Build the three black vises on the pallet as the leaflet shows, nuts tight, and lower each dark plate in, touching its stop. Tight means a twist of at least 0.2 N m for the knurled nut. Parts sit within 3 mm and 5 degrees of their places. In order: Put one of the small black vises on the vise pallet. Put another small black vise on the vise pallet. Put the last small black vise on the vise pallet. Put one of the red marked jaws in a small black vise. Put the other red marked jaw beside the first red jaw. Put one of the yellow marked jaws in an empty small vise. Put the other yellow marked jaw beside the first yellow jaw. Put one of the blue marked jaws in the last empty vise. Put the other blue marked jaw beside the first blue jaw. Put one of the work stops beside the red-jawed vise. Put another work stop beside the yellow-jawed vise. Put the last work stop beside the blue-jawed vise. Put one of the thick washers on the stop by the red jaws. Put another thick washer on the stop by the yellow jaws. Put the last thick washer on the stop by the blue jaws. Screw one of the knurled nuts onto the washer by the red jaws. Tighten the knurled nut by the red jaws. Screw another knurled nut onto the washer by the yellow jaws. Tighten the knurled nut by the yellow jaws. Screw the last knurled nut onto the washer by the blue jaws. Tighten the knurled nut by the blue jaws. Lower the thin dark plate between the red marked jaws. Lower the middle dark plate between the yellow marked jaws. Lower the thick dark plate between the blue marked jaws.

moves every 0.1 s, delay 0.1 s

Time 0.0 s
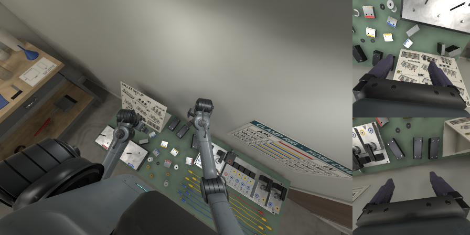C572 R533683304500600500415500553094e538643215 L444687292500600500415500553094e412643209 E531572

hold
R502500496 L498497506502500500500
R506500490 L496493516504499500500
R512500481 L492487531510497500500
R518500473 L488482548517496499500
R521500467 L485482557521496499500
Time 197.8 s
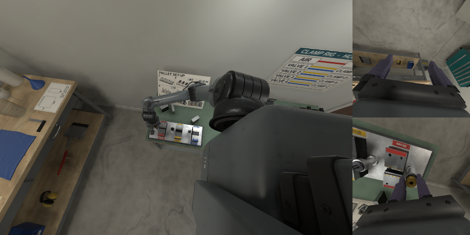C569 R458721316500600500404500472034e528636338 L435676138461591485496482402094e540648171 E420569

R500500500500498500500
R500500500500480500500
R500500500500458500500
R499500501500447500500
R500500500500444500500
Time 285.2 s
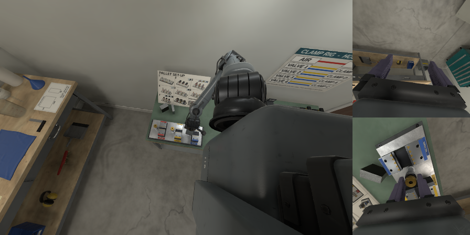C569 R524721305500600500484500401034e563608360 L435676138461591485496482402094e540648171 E420569

R500500500500445500500
R500500500500444500500
R500500500500444500500
R500500500500444500500
R501500500500445499500
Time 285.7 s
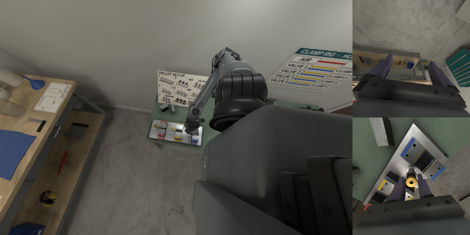C569 R524721305500600500579500439034e557606362 L435676138461591485496482402094e540648171 E420569

R501500500500445499500
R500500500499444500500
R500500500499444500500
R500500500500444500500
R500500500500445500500
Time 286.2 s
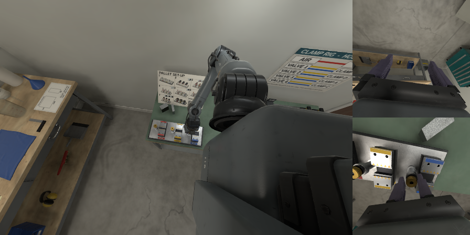C569 R524721305500600500592500540034e553605364 L435676138461591485496482402094e540648171 E420569

R500499500500445500500
R500499500500444500500
R500500500500444500500
R500500500500445500500
R500500500499458500466
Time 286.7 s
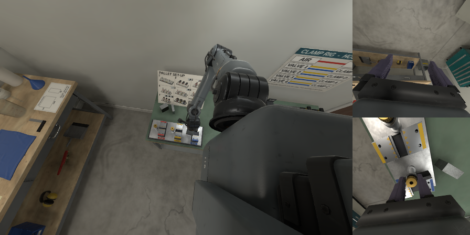C569 R524721305500600500509499600034e549605365 L435676138461591485496482402094e540648171 E420569

R500500500499480500500
R500500500500495500500
hold
hold
hold
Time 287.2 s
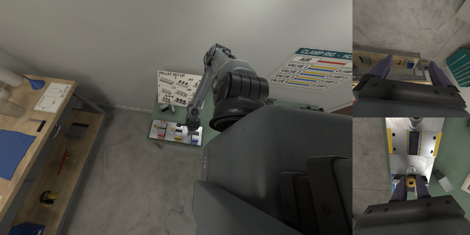C569 R524721305500600500491500600026e548604365 L435676138461591485496482402094e540648171 E420569

R500500500500513500500
R500500500500536500500
R500500500500551500500e503501499
R500500500500555500500
R500500500500555500500
